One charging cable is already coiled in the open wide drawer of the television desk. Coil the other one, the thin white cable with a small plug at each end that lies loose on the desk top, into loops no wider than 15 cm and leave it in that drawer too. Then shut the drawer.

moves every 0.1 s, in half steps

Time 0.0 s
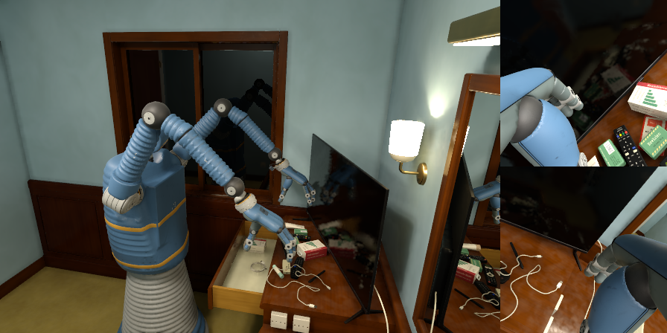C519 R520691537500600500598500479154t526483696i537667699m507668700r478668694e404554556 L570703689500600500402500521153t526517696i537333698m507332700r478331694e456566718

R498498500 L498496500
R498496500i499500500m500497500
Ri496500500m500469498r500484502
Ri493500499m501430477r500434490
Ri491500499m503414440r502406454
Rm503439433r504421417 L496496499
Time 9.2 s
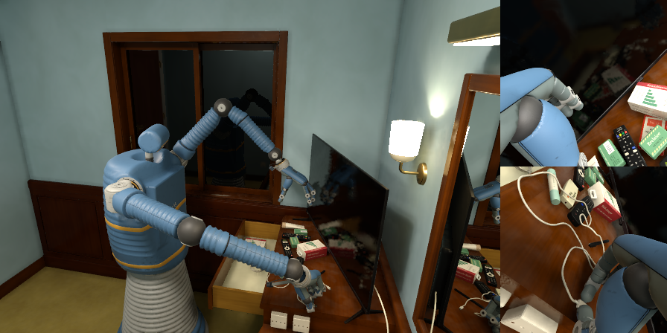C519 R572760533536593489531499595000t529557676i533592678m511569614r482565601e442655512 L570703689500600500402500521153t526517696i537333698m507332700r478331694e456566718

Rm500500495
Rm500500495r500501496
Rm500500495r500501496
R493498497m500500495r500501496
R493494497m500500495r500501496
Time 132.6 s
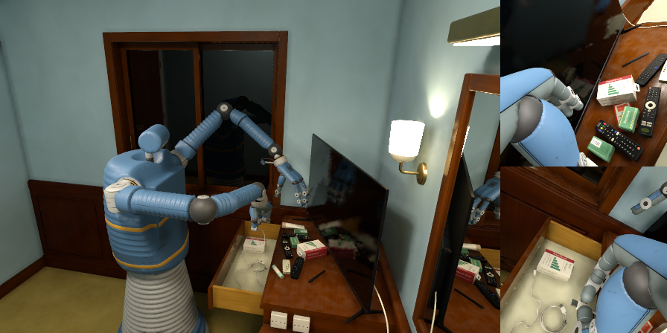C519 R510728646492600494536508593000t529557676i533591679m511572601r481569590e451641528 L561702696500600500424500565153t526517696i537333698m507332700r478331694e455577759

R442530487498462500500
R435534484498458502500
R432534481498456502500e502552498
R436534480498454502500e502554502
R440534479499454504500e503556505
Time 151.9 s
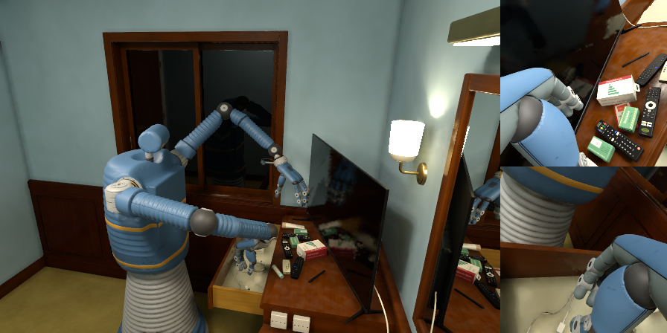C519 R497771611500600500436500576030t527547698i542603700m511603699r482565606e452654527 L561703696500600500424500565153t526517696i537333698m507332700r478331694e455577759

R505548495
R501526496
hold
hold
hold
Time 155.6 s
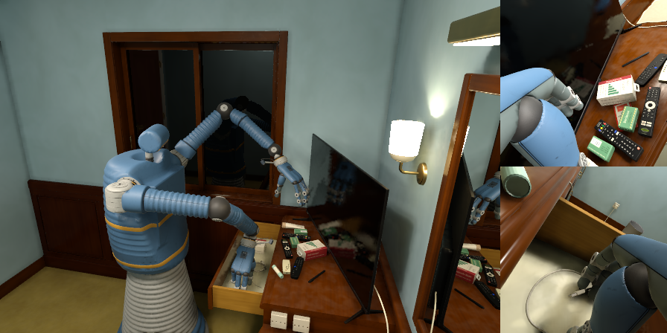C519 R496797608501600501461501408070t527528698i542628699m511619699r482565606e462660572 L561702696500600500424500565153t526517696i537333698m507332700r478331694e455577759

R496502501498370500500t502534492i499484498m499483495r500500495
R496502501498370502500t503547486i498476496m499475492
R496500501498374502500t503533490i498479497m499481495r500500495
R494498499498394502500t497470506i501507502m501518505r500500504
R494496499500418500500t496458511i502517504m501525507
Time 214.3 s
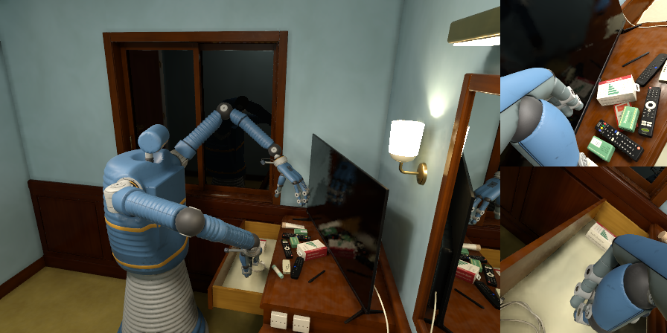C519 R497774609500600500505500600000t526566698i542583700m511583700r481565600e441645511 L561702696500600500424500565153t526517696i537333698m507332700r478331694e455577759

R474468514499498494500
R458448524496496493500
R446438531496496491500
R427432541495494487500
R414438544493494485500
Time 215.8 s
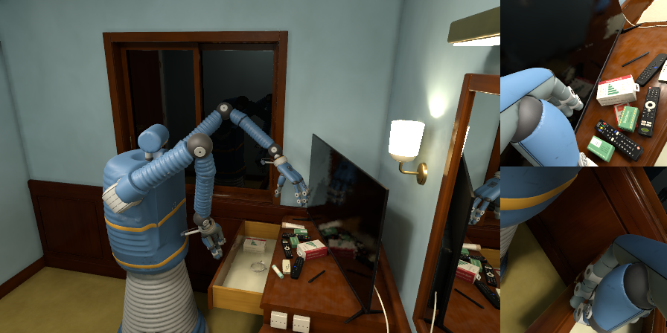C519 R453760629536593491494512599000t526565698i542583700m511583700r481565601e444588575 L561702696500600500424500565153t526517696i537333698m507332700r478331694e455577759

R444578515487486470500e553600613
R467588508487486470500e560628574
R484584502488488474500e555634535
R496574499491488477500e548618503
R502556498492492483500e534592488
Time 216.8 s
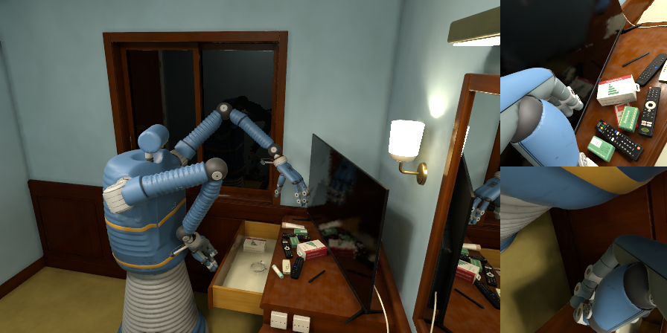C519 R448782630560579486488526596000t526565698i542583700m511583700r481566601e457621591 L561702696500600500424500565153t526517696i537333698m507332700r478331694e455577759

hold
hold
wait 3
R498500498
hold
hold
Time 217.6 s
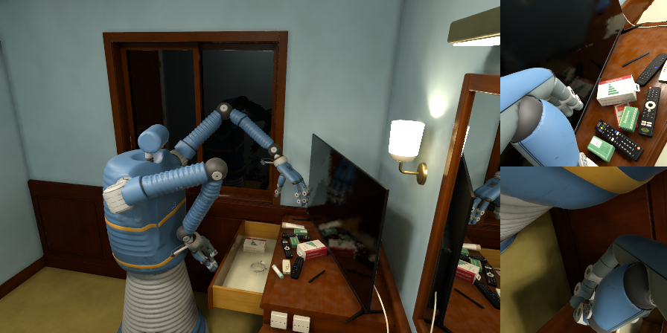C519 R448782630560579486488526596000t526565698i542583700m511583700r481565601e458621591 L561702696500600500424500565153t526517696i537333698m507332700r478331694e455577759

R517502494e505502466
R539504489e508506426
R566504483e508504390
R583502479e502496385
R610500471r500500499
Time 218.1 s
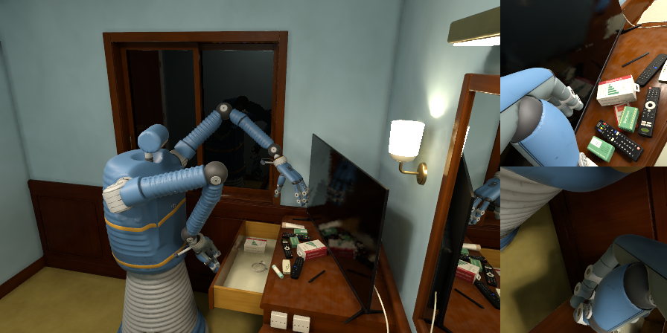C519 R455783629559579486487526596000t526565698i542583700m511584699r481565601e459621578 L561702696500600500424500565153t526517696i537333698m507332700r478331694e455577759

R626502469
R628500469502502498500r500500498
R626500467
R626498467 L496496499
R624498468
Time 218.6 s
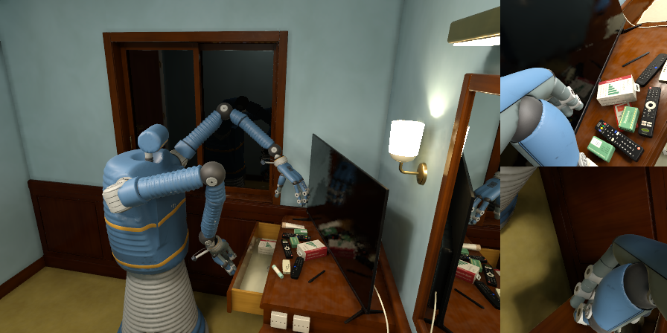C519 R479783624559580487486526596000t526565698i542583700m511583698r481565599e457617565 L561703696500600500424500565153t526517696i537333698m507332700r478331694e456577759

R624498468 L496496499
R624500468
R621500466
R616500467
R606498470
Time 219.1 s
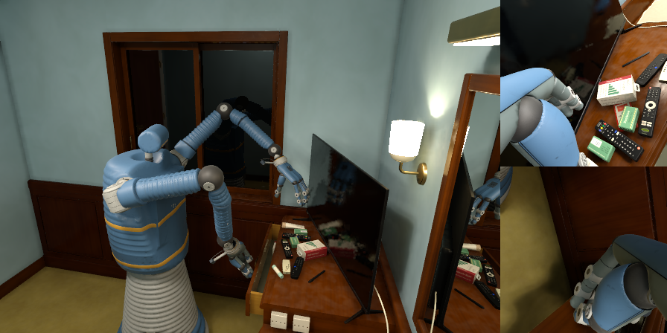C519 R502783618559580487486526596000t526565698i542583700m511583699r481565599e456619556 L561703696500600500424500565153t526517696i537333698m507332700r478331694e455577759

R595498474
R581498477r500500499
R571498480
R560498482
R547498483
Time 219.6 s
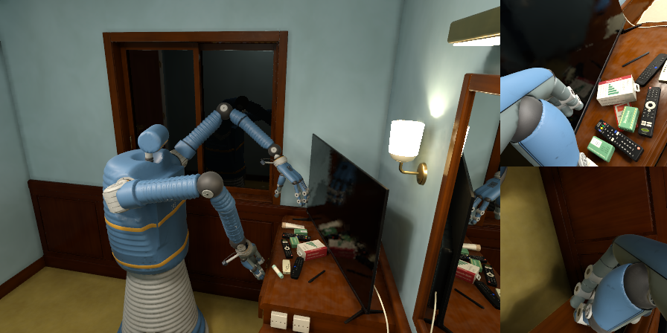C519 R516783615559580487486526596000t526565698i542583700m511583699r481565598e456624550 L561703696500600500424500565153t526517696i537333698m507332700r478331694e455577759

R534498488
hold
hold
hold
hold
hold
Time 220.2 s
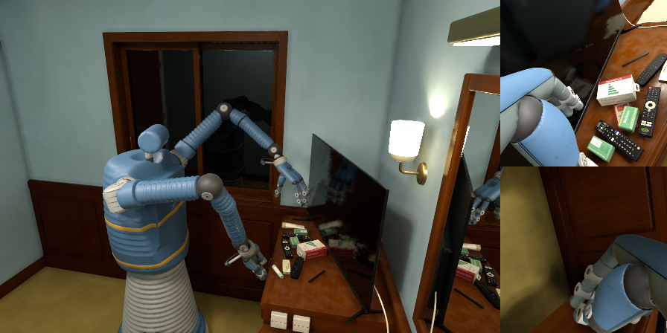C519 R520783614560579487486526596000t526565698i542583700m511584699r481565598e456625548 L561703696500600500424500565153t526517696i537333698m507332700r478331694e455577759

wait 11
R519498492
R524498490
hold
hold
hold
hold
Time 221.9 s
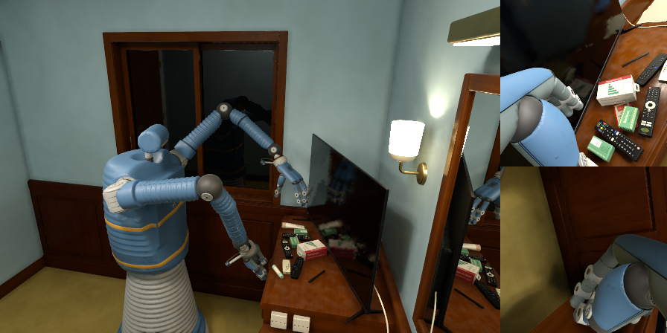C519 R520783614560579487486526596000t526565698i542583700m511584699r481565598e456625548 L561703696500600500424500565153t526517696i537333698m507332700r478331694e455577759

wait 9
R526498490
R530498489
hold
R530496489r500501500
hold
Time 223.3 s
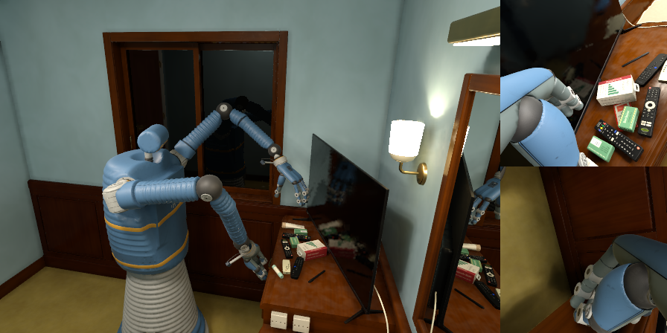C519 R520783614559580488486526596000t526565698i542583700m512584698r481566598e456626547 L561702696500600500424500565153t526517696i537333698m507332700r478331694e455577759

hold
R513492493r500500499
R495486497
R466478506t500493500i500507501m500507501r500499502
R438470514t500478501i502525503m500519500r500499506e497458531
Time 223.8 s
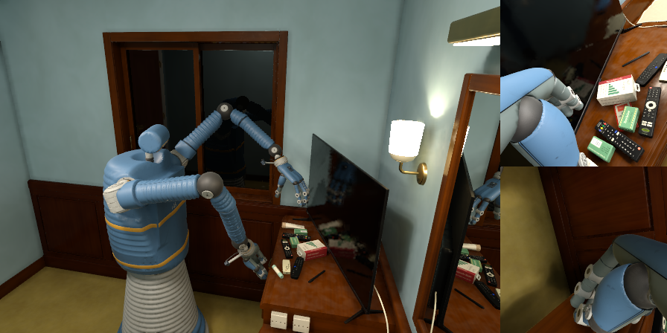C519 R518781614560579487487525596000t526562698i542587700m511588700r481566599e456623549 L562703695500600500424500565153t526517696i537333698m507332700r478331694e455577759

R403464522t500468501i501529501m500530500r500499508e494450538
R389462525t500474500i499522500m500526500r500499506e492444547
R391464525i499513497
R403470522i499507498
R422476516i500504499
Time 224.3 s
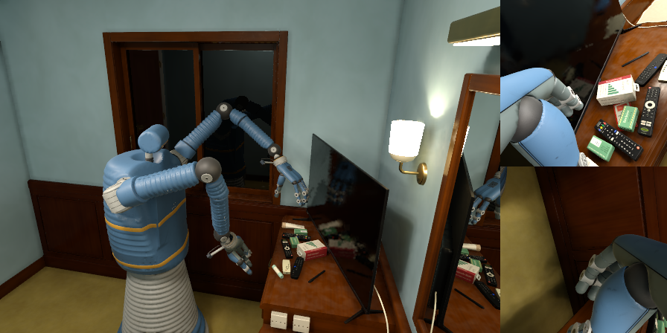C519 R496773619561578487488526596059t526533698i542617699m512618700r481564606e453610558 L561702696500600500424500565153t526517696i537333698m507332700r478331694e455577759

R442480513
R465486508
R482492504
hold
hold
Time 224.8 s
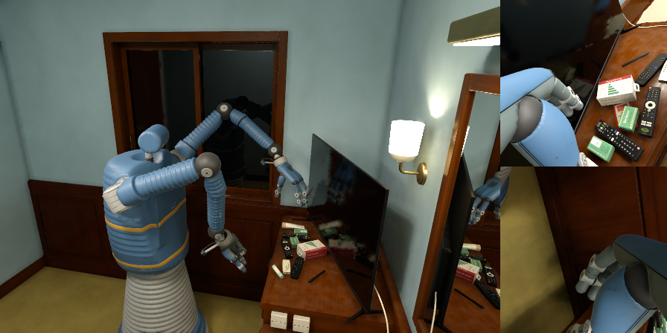C519 R490772621560579486488526596060t526532698i542618700m512618700r481564606e452606562 L561703696500600500424500565153t526517696i537333698m507332700r478331694e455577759

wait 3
R498496500
hold
hold
R496498501
hold
hold
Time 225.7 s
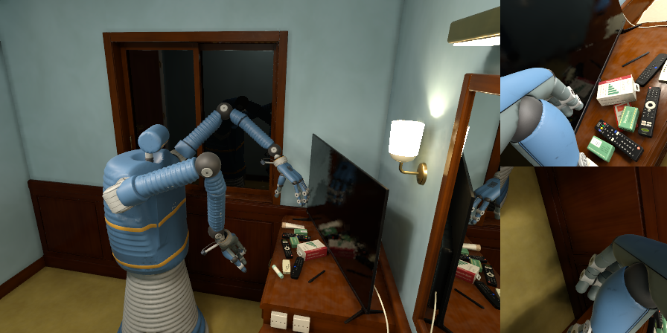C519 R490772621560579486488526596060t526532698i542618700m512618700r481564606e452606563 L561703696500600500424500565153t526517696i537333698m507332700r478331694e455577759

hold
hold
hold
hold
hold
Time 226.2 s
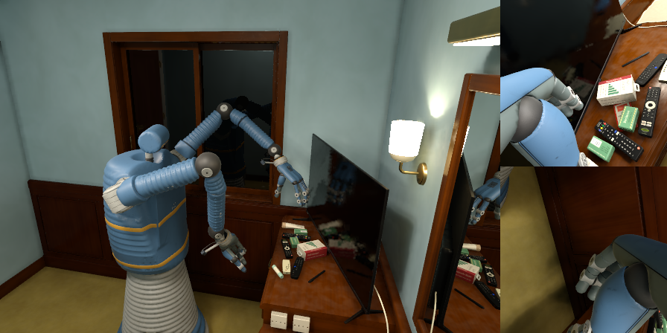C519 R490772621560579486488526596060t526532698i542618700m512618700r481564606e452606563 L561703696500600500424500565153t526517696i537333698m507332700r478331694e455577759

hold
hold
hold
hold
hold
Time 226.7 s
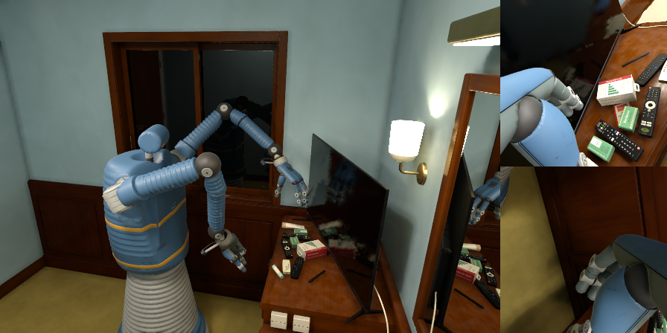C519 R490772621560579486488526596060t526532698i542618700m512618700r481564606e452606563 L561703696500600500424500565153t526517696i537333698m507332700r478331694e455577759

done
